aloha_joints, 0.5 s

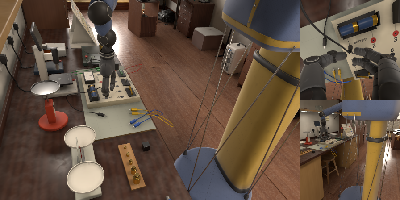R joints 77 32 -110 100 -65 -16 -99, 677 -135 839, 1 1 -100, -25 -97 -1, 16, tips 0 -20 159, 15 18 161, -15 18 160. Torso joints 893. Base. Camera 733 730 1431, -24 -77 -59, -97 23 9
[1.347, 0.563, -1.913, 1.753, -1.135, -0.278, -1.724, 0.10, 0.000, -0.020, 0.159, 0.015, 0.018, 0.161, -0.015, 0.018, 0.160, 0.893, 0.000, 0.000, 0.000]

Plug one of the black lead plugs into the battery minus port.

[1.350, 0.562, -1.924, 1.755, -1.125, -0.274, -1.811, 0.02, 0.000, -0.013, 0.159, 0.015, 0.011, 0.160, -0.015, 0.011, 0.160, 0.893, 0.000, 0.000, 0.000]
